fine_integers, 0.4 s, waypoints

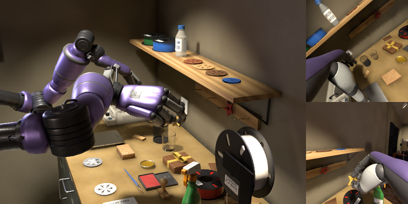R 955 -236 319, 73 9 -68, 44 -82 37, 12, tips 26 57 217, 42 93 219, 11 99 219, -18 75 99, -39 73 89. L 864 272 241, 0 0 -100, -100 0 0, 168, tips 26 18 216, 37 -182 218, 7 -183 219, -22 -184 213, -49 -181 180. Camera 377 -1530 873, 33 89 -33, 94 -35 0
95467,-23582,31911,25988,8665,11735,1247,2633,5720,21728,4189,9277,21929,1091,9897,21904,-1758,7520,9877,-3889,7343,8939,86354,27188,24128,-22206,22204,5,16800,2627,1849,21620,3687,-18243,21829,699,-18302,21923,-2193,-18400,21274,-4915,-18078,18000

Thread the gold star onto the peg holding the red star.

95841,-23393,31713,25866,8545,11991,0,2643,6232,21608,4066,8997,21810,1082,9609,21774,-1850,7549,9798,-3811,7340,8933,86365,27163,23961,-22209,22205,14,16800,2625,1846,21621,3688,-18236,21831,699,-18294,21925,-2194,-18403,21273,-4914,-18073,18003
